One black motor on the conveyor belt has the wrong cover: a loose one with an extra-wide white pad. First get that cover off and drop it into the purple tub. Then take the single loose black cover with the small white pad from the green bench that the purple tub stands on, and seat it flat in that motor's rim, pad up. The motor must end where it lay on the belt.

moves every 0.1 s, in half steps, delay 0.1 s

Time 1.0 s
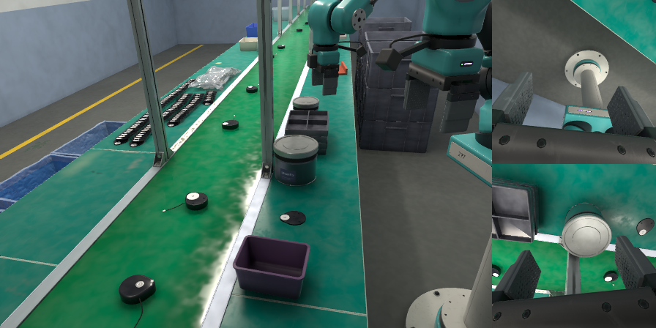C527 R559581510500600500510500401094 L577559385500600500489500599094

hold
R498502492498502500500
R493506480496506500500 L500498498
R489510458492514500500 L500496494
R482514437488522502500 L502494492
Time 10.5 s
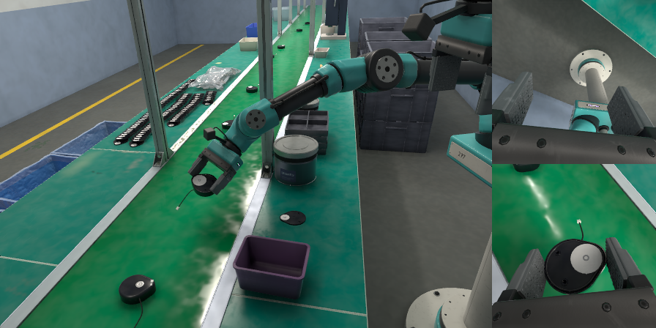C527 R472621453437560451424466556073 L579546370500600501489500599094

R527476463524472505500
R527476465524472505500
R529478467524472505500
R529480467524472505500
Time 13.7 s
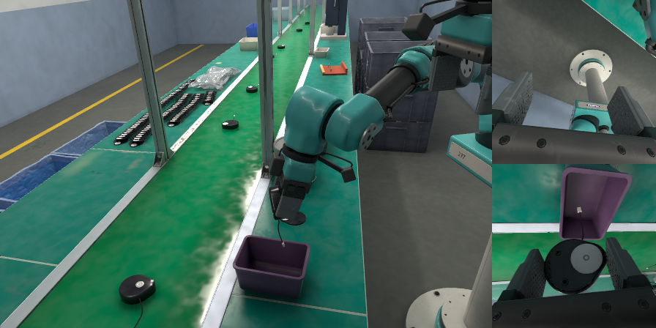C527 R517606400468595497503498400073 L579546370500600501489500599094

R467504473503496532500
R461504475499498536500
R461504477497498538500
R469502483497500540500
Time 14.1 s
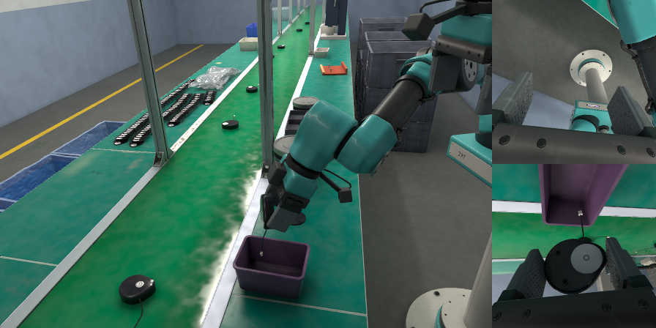C527 R509607395446584497506501400073 L579546370500600501489500599094

R478500489497500540500
R486500492497498536500
R492504496495498532500
R498502498495500524500
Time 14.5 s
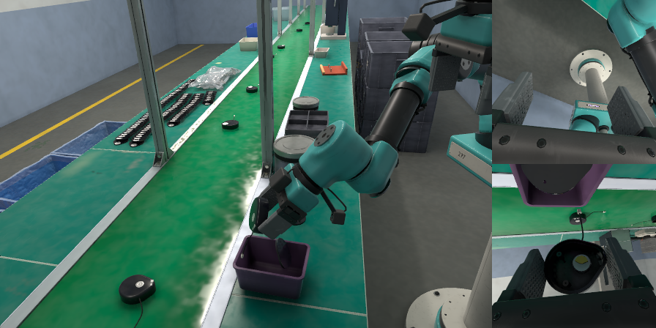C527 R506608393423564496505501400073 L579546370500600501489499599094

R500502498496500516500
hold
hold
hold
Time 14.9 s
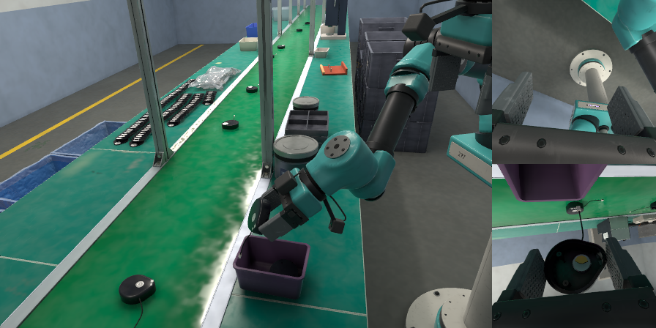C527 R506608393420560495506500400073 L579546370500600501489499599094

hold
hold
hold
R498500504498502498500
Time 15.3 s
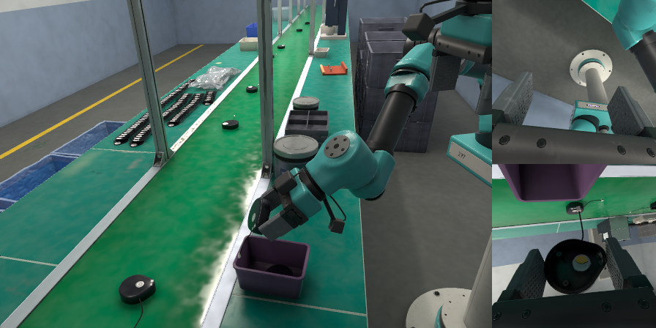C527 R506608393420560496505500400073 L579546370500600501489500599094

R496500508492506496500
R494500514486512490500
R493500518480516487500
R489500520478518485500
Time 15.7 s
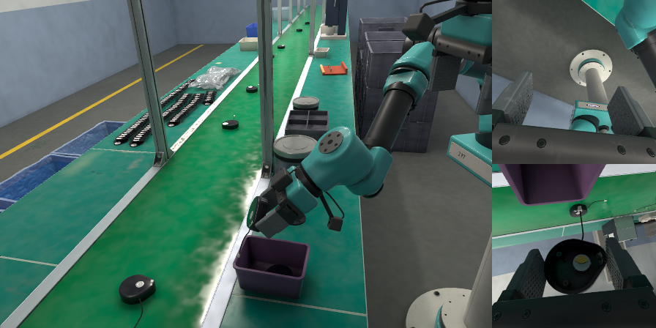C527 R505608396424565495497489401073 L579546370500600501489499599094

R487500522476520485500
R491502522474520485500
R489500522474522485500
R489500522473522483500
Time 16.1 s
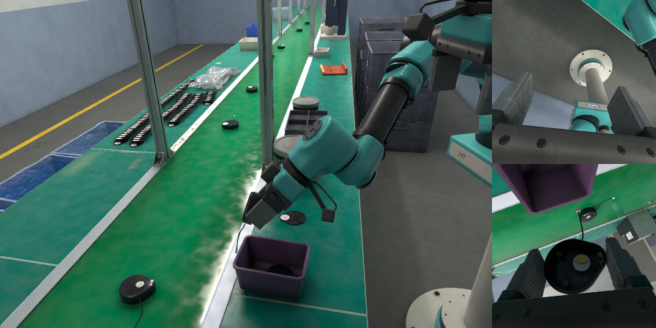C527 R502608401432573492478470407073 L579546370500600501489499599094

R489500522471520483500
R487500522472520485500
R487502522474520487500
R487504522474518487500
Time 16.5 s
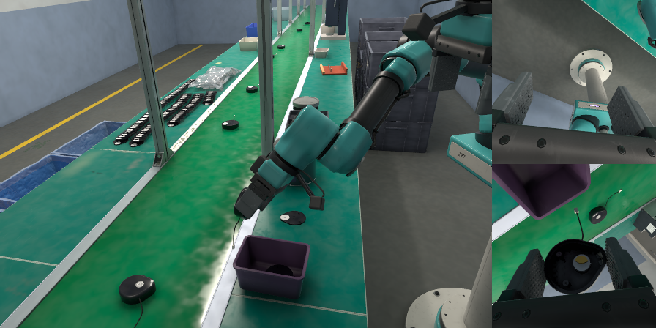C527 R499609406439578486460455420073 L579546370500600501489499599094

R487504524472518485500
R487504524472520485500
R487504522472520485500
R487504522472520487500
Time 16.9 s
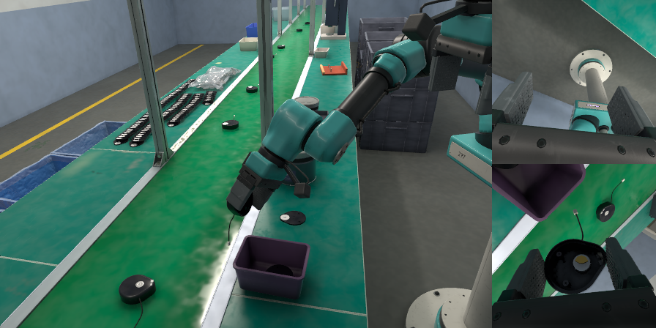C527 R496610411446581476444444439073 L579546370500600501489499599094

R487506524472518487500
R485508526472518487500
R485508526472518485500
R487508522472518485500
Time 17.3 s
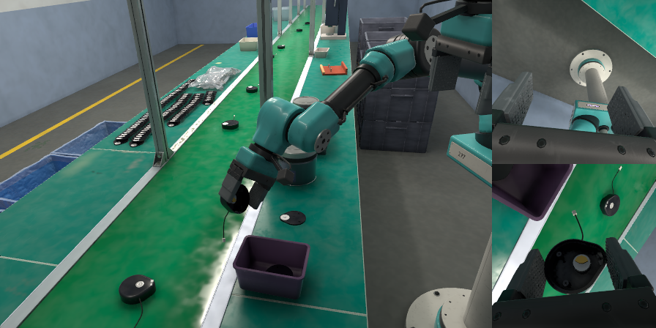C527 R493611416450580467433440457073 L579546370500600501489499599094

R485510526472520485500
R485512526472520487500
R485514526472518487500
R485514526472518487500
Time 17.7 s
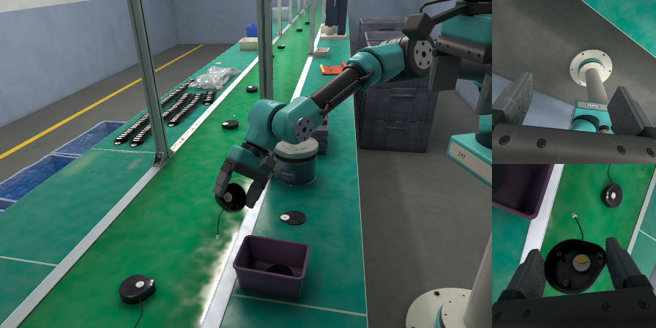C527 R490614422453576456420442484073 L579546370500600501489499599094

R485514526472520487500
R485514528470520487500
R485516526472518487500
R485518528472518487500
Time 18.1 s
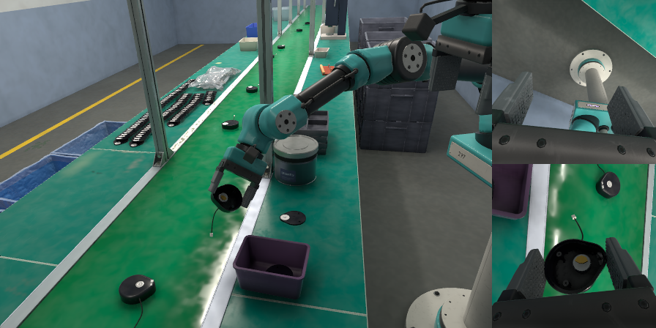C527 R486618428453570447414449508073 L579546370500600501489499599094

R485518528472518487500
R483520533470520485500
R485522528472520487500
R485524530472520487500
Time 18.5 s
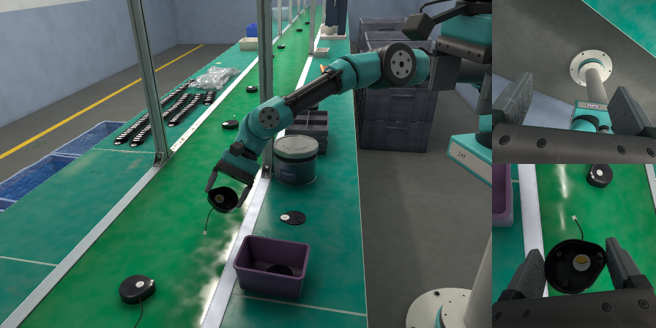C527 R483622434452563440413461529073 L579546370500600501489499599094

R485524528472520487500
R485524530472520487500
R485522530470518487500
R483524533470518487500
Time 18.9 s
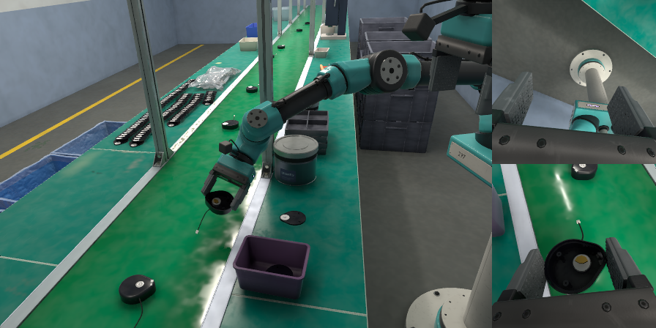C527 R479627441448553433416481550073 L579546370500600501489499599094

R485528530472520489500
R487530528474518489500
R489532526478516491500
R492538516486512494500
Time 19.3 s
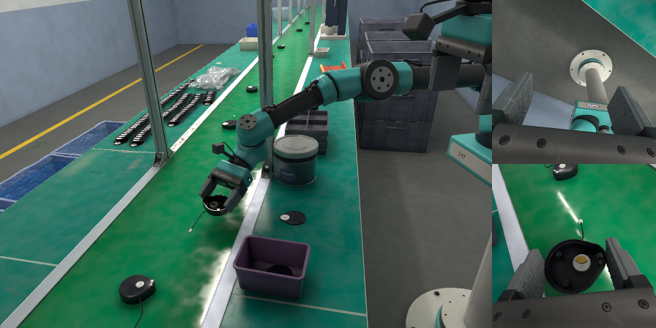C527 R477633446443546431422496562073 L579546370500600501489499599094

R496542510492506496500
R498540504496502498500
R498532500
R500522500
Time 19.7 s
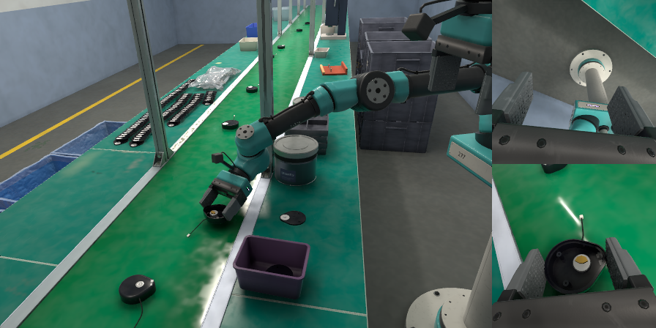C527 R476642447442544431424500564073 L579546370500600501489500599094

R500512502500500500516
hold
hold
hold
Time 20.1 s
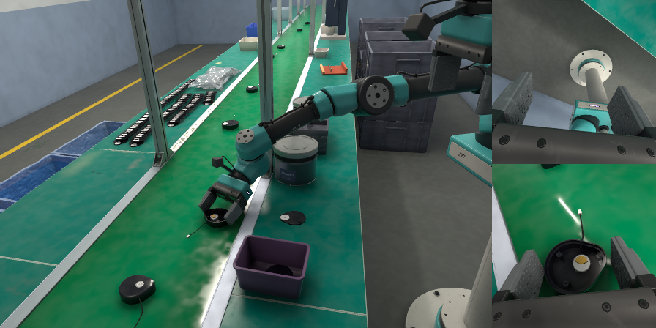C527 R476643448442544431424500564089 L579546370500600501489500599094

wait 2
R500494500500500500495
R500484500
R502470498
R506460494500502498500
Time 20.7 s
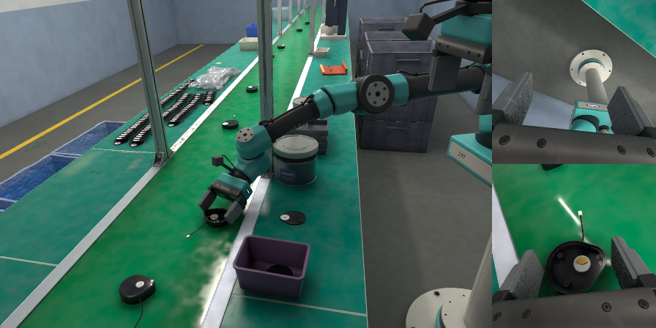C527 R476640448442544431424500564084 L579546370500600501489500599094

R518460483502504496500
R531464469502506492500
R549472455504510488500
R564482448506512486500
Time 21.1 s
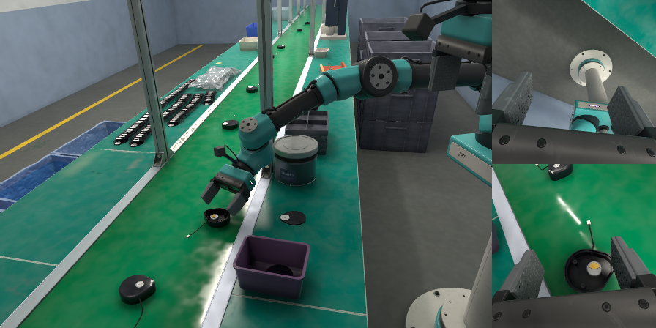C527 R481633443441547434426503567084 L579546370500600501489500599094

R577490452506516488500
R583494464508520488500
R589498479510522488500
R588502497510522490500
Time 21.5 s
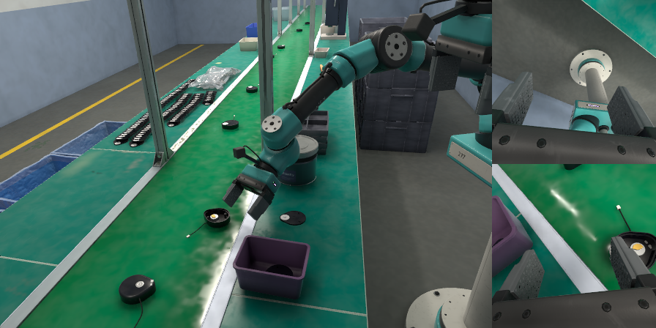C527 R498630433438555444436506577084 L579546370500600501489499599094

R568506512508518494500
R547508517506512496500
R535508517504510496500
R532506515504508498500
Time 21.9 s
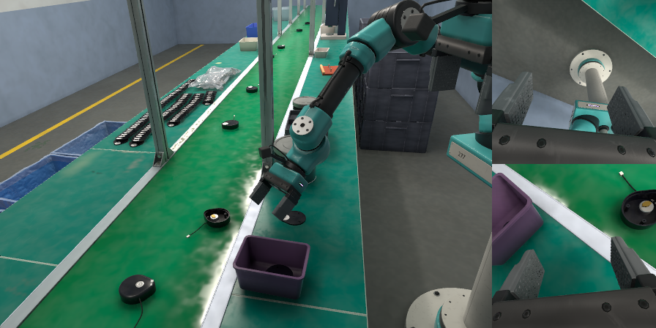C527 R511631436435561455447504584084 L579546370500600501489499599094

R531506517504508498500
R539508525504512498500
R553512536506516498500
R553512540508516498500
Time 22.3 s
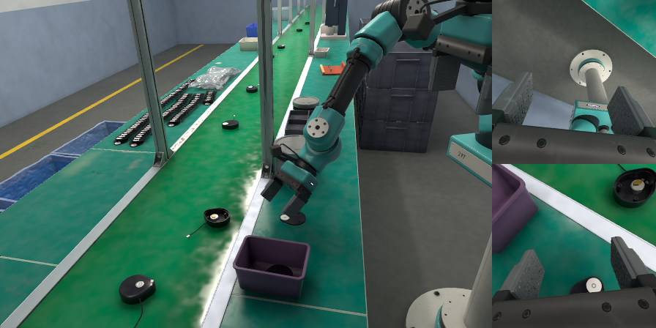C527 R519633440432563462453503588084 L579546370500600501489499599094

R539510533506512498500
R523506519504508498500
R510502508
hold
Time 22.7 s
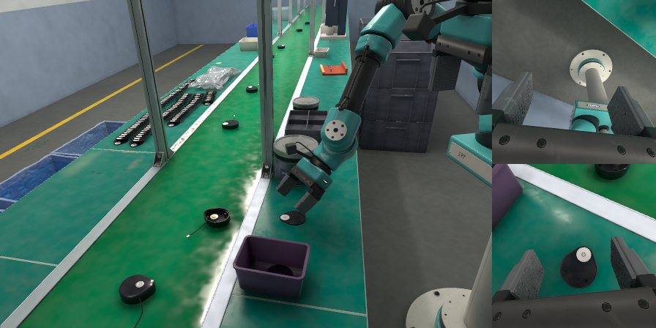C527 R526634446431566470461500592084 L579546370500600501489499599094

hold
R500510498500500500488
R500520498
R500530496
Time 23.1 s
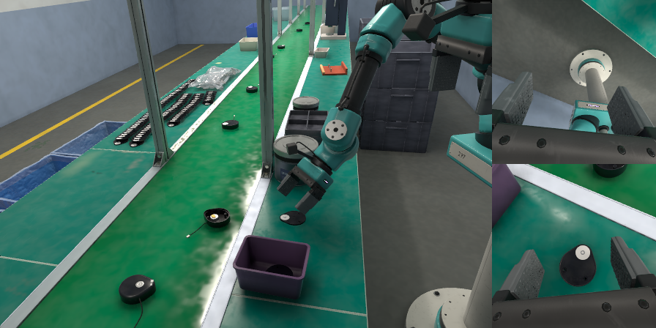C527 R526636446431566470461500592076 L579546370500600501489500599094

R500536496500502500500
R500538496
R500532498
R500520500
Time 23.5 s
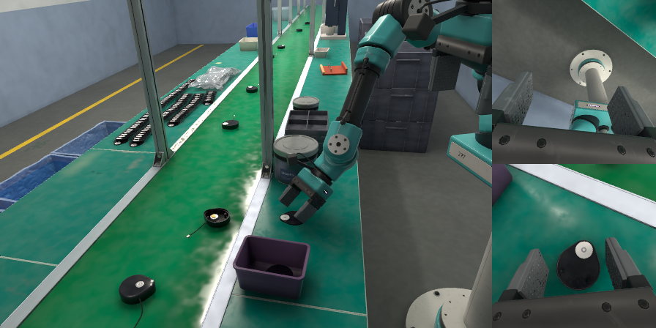C527 R526643445430566471461500592072 L579546370500600501489500599094

R500510500
R500504500
hold
hold
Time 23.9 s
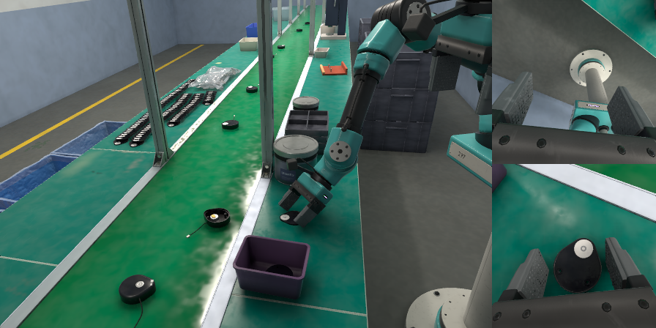C527 R526645445430566471462500592072 L579546370500600501489500599094

R500504500500500500494
hold
hold
R500504500500500500494
